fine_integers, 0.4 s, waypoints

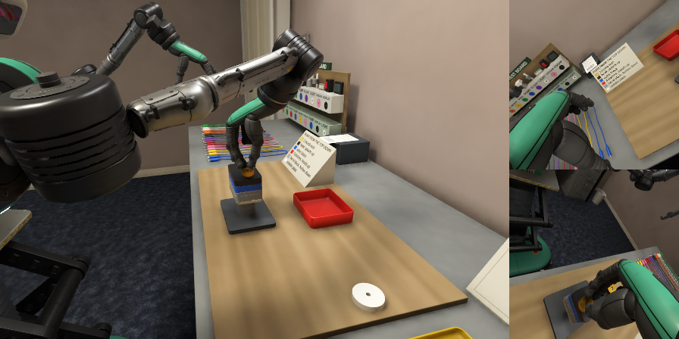R 565 -16 961, 1 0 -100, -63 78 -1, 9, tips 13 37 124, 24 58 125, 7 64 129, -10 40 66, -22 39 60. L 490 326 1066, 0 0 -100, -100 0 0, 96, tips 15 12 123, 21 -106 124, 4 -106 125, -12 -107 122, -28 -104 102. Camera 472 -537 1165, 19 90 -39, 98 -22 -3
56466,-1553,96114,-10440,29571,-74,926,1300,3660,12390,2389,5805,12512,660,6366,12877,-955,3995,6587,-2163,3909,5983,49005,32576,106624,22199,-22198,-21,9600,1514,1202,12308,2107,-10567,12423,401,-10621,12530,-1250,-10690,12154,-2810,-10439,10220

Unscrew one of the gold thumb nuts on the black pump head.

56340,-1603,96318,-10200,29647,-56,983,1478,3364,12396,2389,6005,12512,667,6070,12483,-957,3987,6584,-2150,3910,5992,48903,32529,106690,22204,-22210,-8,9600,1514,1202,12308,2107,-10567,12423,401,-10621,12530,-1250,-10690,12154,-2810,-10439,10220
